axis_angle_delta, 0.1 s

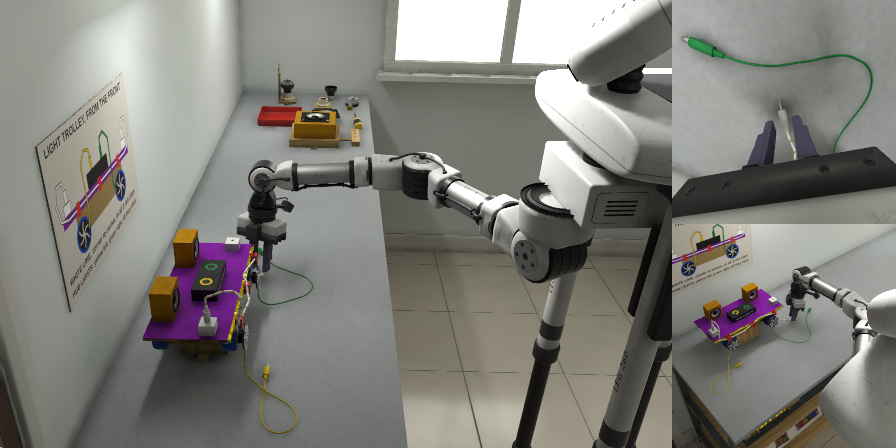R 781 -356 43, 7 12 -99, -85 53 1, 24. Base. Camera 724 983 868, -8 -88 -47, -100 8 2

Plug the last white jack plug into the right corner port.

position: 0.1 0.1 -0.9; rotation: 0.23 -0.07 0.97 3.1
